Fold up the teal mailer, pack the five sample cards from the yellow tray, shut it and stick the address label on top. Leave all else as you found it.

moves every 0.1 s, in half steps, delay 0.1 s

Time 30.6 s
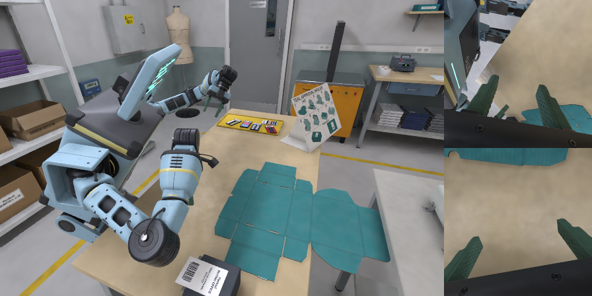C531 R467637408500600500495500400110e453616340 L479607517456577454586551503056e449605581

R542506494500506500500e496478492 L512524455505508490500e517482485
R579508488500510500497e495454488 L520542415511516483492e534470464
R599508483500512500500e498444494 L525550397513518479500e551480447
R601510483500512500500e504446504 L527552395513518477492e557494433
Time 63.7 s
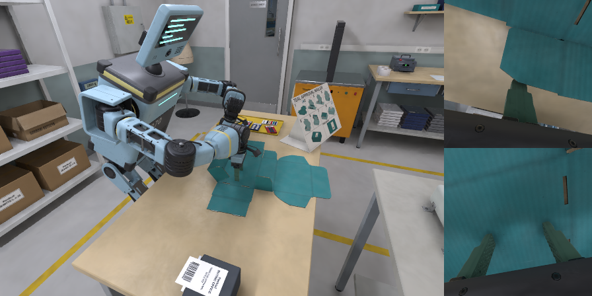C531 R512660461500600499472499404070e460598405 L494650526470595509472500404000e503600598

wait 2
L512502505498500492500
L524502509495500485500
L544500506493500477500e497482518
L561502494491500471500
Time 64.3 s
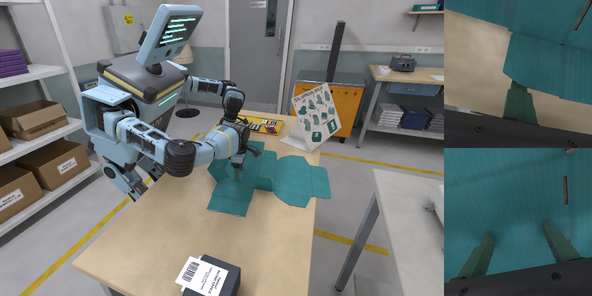C531 R512660461500600499472499404070e460598405 L496651527476597507472500404000e503600600

L566504476493498469500
L557506460494498473500
L541506444495500485500
L528506435498502494500
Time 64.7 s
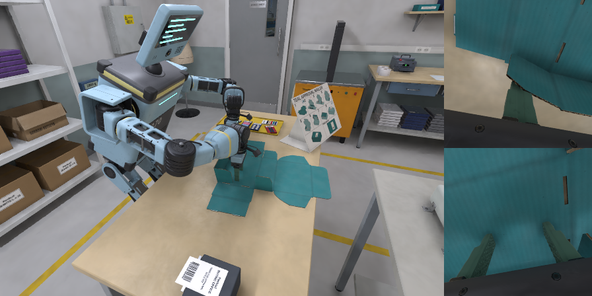C531 R512660461501600499471499404070e460598405 L508650523497600501472500404000e504597599

L509508428
L493510429
L476512434501500502500
L462510438
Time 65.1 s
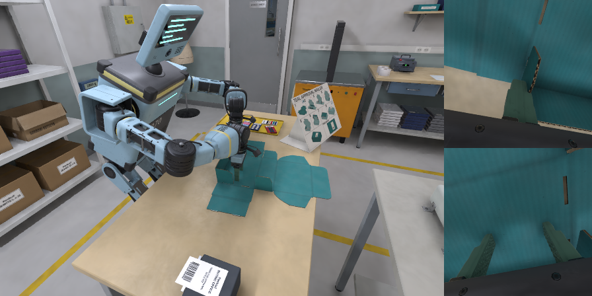C531 R512660461501600499471499404070e460598405 L511650509501600501472501404000e508598586

L451508450
L448504466
L466502483
L493502498
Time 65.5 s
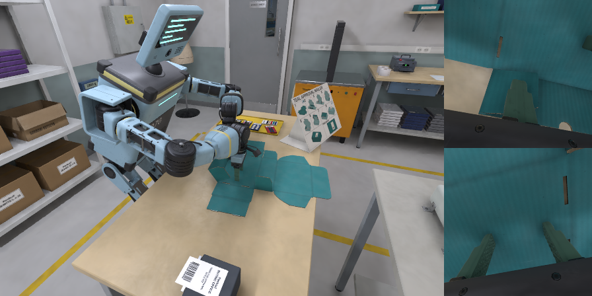C531 R512660461500600499471499404070e460598405 L501651499501600500472500404000e508600576

L534502521
L566500547
L567500569
L552500582
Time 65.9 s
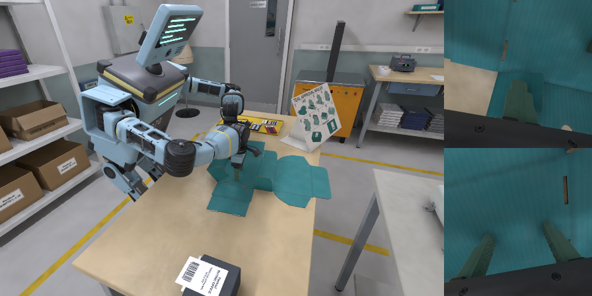C531 R512660461501600499471499404070e460598405 L507651503500600500472500404000e508599581

L557498579
L574496563
L591498537499500496500
L601502515498500492500
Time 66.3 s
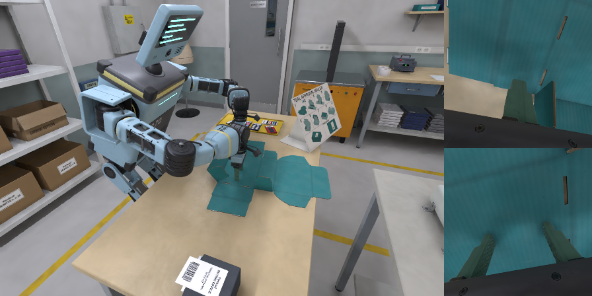C531 R512660461501600499471499404070e460598405 L520650520500600500472500404000e505597595

L605506501497500490500
L605508495497500489500
L606508493498500488500
L602514492498500488500
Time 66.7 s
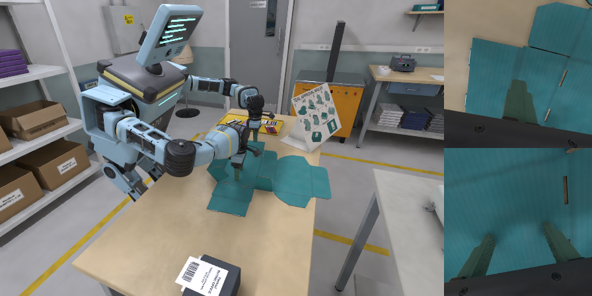C531 R512660461501600499471499404070e460598405 L541651521506600498472500404000e506596593

L579540493497500490500
L553564494498500492500
L526558496
L510534497
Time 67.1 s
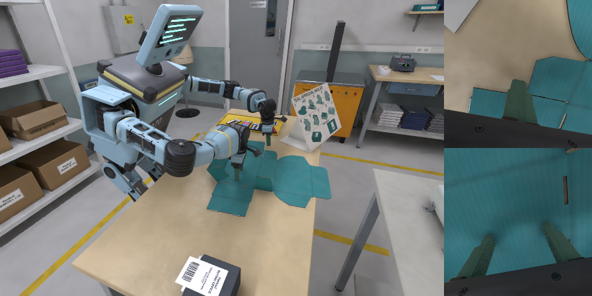C531 R512660461500600499471499404070e460598405 L558658521512599496471500404000e508598586

L501516498
L501510498
hold
hold
L501506491
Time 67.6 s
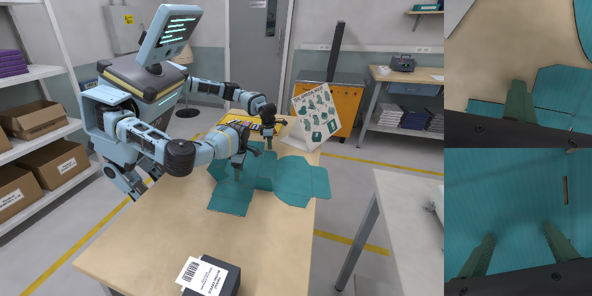C531 R512660461501600499471499404070e460598405 L559661520514599496471500404000e507600585

L500504487
L499502482
L499502482
L499502482
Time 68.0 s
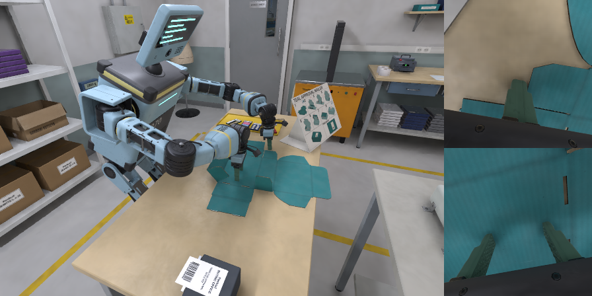C531 R512660461501600499471499404070e460598405 L559661518514599496471500404000e508600584

L497500484
L498486486
L497470484
L496462480
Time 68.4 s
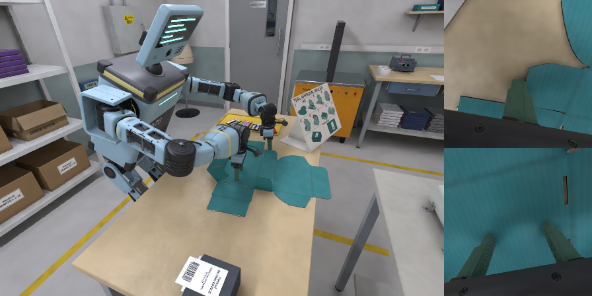C531 R512660461500600499471499404070e460598405 L559659517514599497472502404000e508599582

L495464476
L494466473
L493470469
L491474465
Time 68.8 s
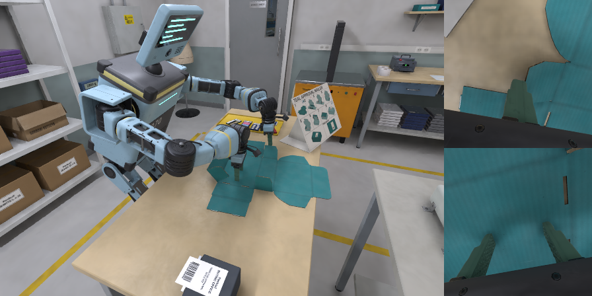C531 R512660461501600499471499404070e460598405 L558651514514599497472501404000e509596581

L491478463
L490484461
L489490457
L487494450496500495500
